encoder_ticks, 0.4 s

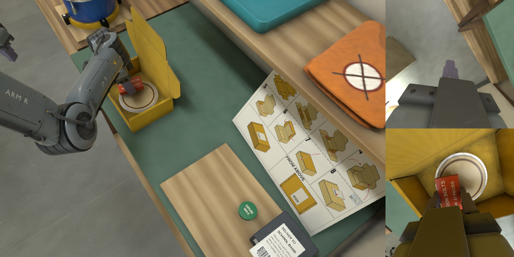R joints 17 10 -55 79 -39 -74 107, 381 -8 849, 17 -4 -98, -26 -97 0, 49. L joints -55 43 -24 132 18 -66 73, 99 270 919, 11 10 -99, 66 -75 0, 0. Torso joints 622. Base. Camera 202 -655 1638, 28 41 -87, 82 -57 -1
2244,2158,1427,2949,1600,1206,3263,49,1417,2532,1777,3551,2250,1301,2878,0,622,0,0,2048

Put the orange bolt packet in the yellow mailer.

2258,2157,1397,2911,1630,1237,3257,64,1416,2531,1778,3551,2247,1301,2879,0,622,0,0,2048
